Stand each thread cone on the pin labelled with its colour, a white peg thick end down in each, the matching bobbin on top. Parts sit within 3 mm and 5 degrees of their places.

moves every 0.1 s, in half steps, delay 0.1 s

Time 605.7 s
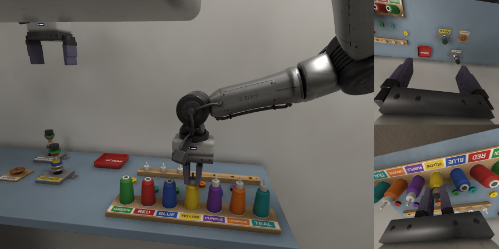C516 R504574380500600500401500512017e577499358 L407507415500600500402500520094e333465381

hold
R500500500500500500510
R500500500500500500509
hold
hold
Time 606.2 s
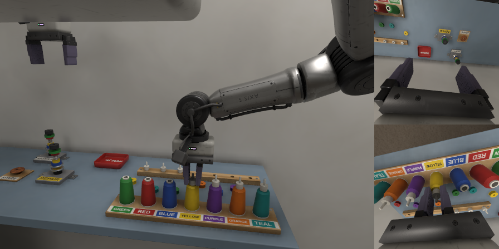C516 R504574380500600500401500512022e577499358 L407507415500600500402500520094e333465381

R500498500
R499488502
R499478506
R496478528
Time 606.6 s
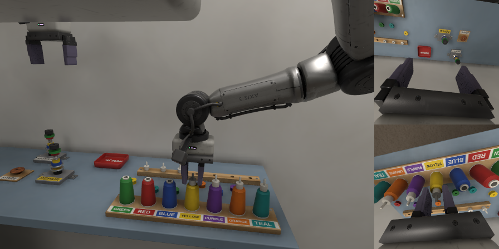C516 R504573380500600500401500512026e577499358 L407507415500600500402500520094e333465381

R490486552
R485494577
R482504591502502501503
R480510597
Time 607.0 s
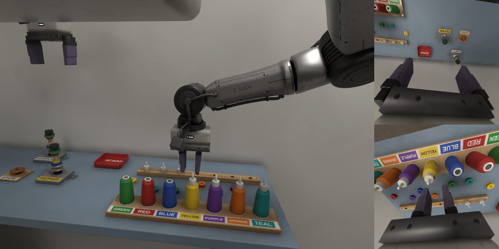C516 R502570390500600500401500512026e574496363 L407507415500600500402500520094e333465381

R480516597
R481522596
R482526591
R484526579
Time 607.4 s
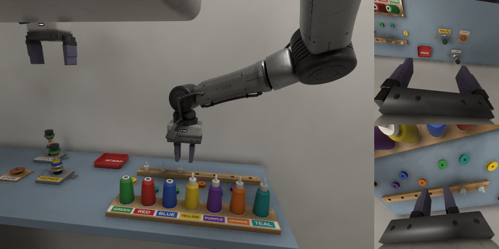C516 R498573411500600500401500513029e562497371 L407506415500600500402500520094e333465381

R487528562
R492528537
R498526515
R501514503
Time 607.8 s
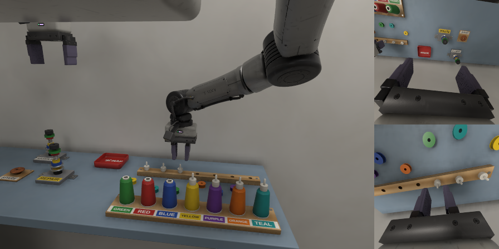C516 R495578424500600500401500513029e551499375 L407506415500600500402500520094e333465381

R500504500
hold
hold
R500518500500498500500
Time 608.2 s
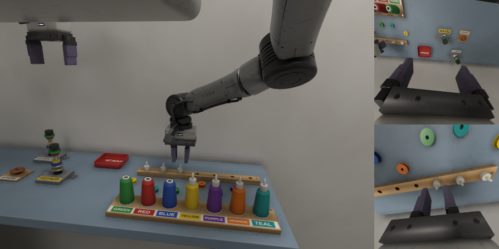C516 R495581425500600500401500513029e550500375 L407506415500600500402500520094e333465381

R500536500
R497542498
R498536499500500500483
R502522501
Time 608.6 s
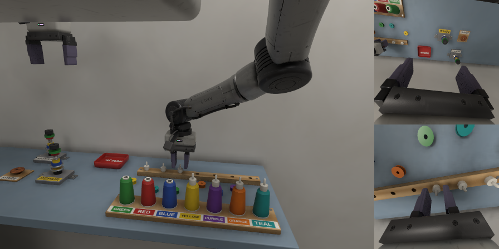C516 R495587425500600500401500512029e547503375 L407507415500600500402500520094e333465381

R500510500
R500504500
hold
hold
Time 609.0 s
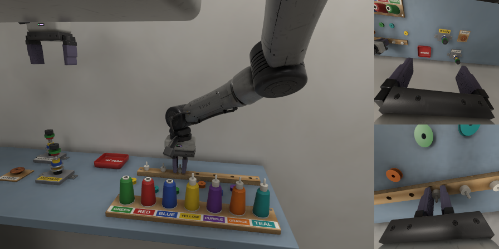C516 R495590425500600500401500512017e545504374 L407506415500600500402500520094e333465381

hold
R500502500500500500494
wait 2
R500488500
R500476500
R500462500
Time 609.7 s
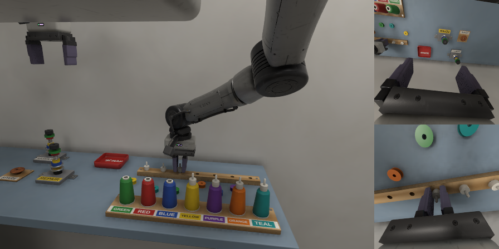C516 R495588425500600500401500512017e545504374 L407507415500600500402500520094e333465381

R500456496
R499452478
R496454456
R494454431
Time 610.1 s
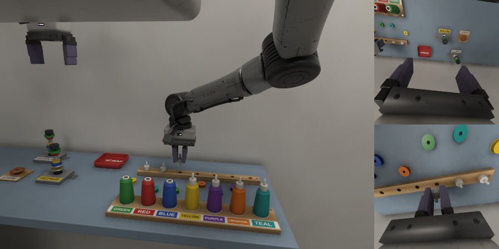C516 R495579422500600501401500512017e551499375 L407506415500600500402500520094e333465381

R490456413
R488460405
R489464403
R489468403
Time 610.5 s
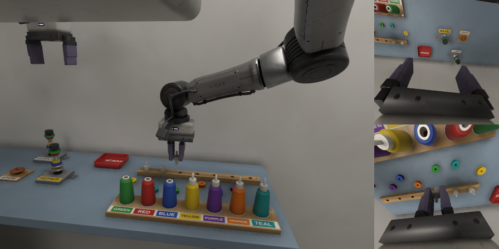C516 R492569404500600501401500512017e562496372 L407506415500600500402500520094e333465381

R490474406
R491486421
R491496437
R494506462
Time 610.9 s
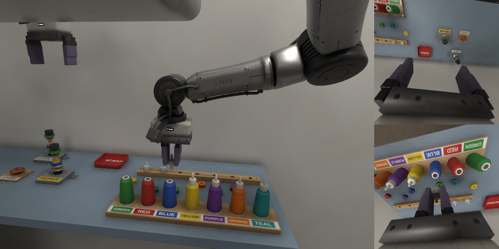C516 R490565385500600501401500512017e567496368 L407507415500600500402500520094e333465381

R498514483
R500512496
R500506500
hold
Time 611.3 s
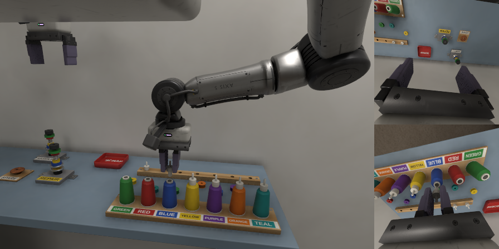C516 R490567381500600500401500512017e567498367 L407507415500600500402500520094e333465381

R500502500
hold
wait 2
R499508502
R499516502
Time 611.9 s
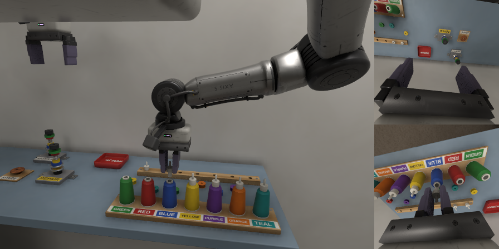C516 R490567382500600500401500512017e567499367 L407506415500600500402500520094e333465381

R498520499
R500520500
R500518500
R500516500
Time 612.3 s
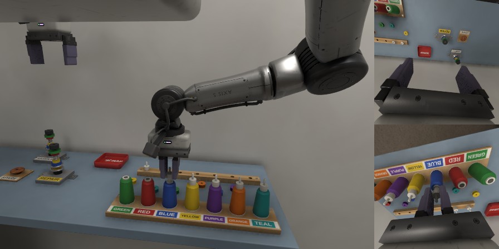C516 R490571382500600500401500512017e566500366 L407507415500600500402500520094e333465381

R500514500
R500508500
R500504500
hold
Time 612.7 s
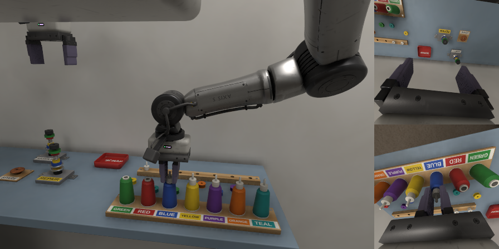C516 R490574382500600500401500512017e566502366 L407506415500600500402500520094e333465381

hold
R500500500500500500510
R500500500500500500509
hold
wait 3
